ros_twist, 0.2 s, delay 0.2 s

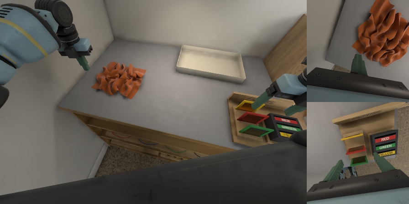R 332 -434 145, 1 0 -100, -41 -91 0, 91. L 678 216 127, 0 0 -100, -15 -99 0, 0. Base. Head -10 55. Camera 193 -12 478, 57 -10 -82, -17 -99 0

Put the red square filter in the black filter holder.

right_twist: {linear: {x: 0.006, y: 0.004, z: -0.030}, angular: {x: 0.00, y: 0.00, z: 0.00}}
right_gripper: {position: 0.091}
left_twist: {linear: {x: 0.000, y: 0.000, z: 0.000}, angular: {x: 0.00, y: 0.00, z: 0.00}}
left_gripper: {position: 0.000}
cmd_vel: {linear: {x: 0.000, y: 0.000}, angular: {z: 0.00}}
head: {pan: 0.00, tilt: 0.00}
